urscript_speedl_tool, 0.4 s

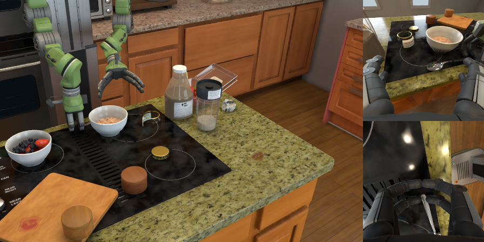R -382 781 1210, -2 100 -1, -40 0 92, 0, tips 18 -8 130, 18 5 130, -18 12 130, -18 -12 130. L -225 701 1372, 28 42 -86, -95 0 -31, 126, tips 18 87 138, 18 -87 139, -18 -87 139, -18 87 139. Camera 779, 2 52 85, 100 -3 0

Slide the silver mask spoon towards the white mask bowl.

speedl(in_tool([0.068, -0.026, 0.001, 0.01, 0.00, -0.33]), a=5) # right
rq_move(255) # right
set_thumb([0.000, -0.008, 0.001]) # right
set_index([0.000, 0.007, 0.003]) # right
set_middle([0.000, 0.004, 0.001]) # right
set_ring([0.000, -0.004, 0.001]) # right
speedl(in_tool([0.000, 0.000, 0.000, 0.00, 0.00, 0.00]), a=5) # left
rq_move(0) # left
set_thumb([0.000, 0.000, 0.000]) # left
set_index([0.000, 0.000, 0.000]) # left
set_middle([0.000, 0.000, 0.000]) # left
set_ring([0.000, 0.000, 0.000]) # left
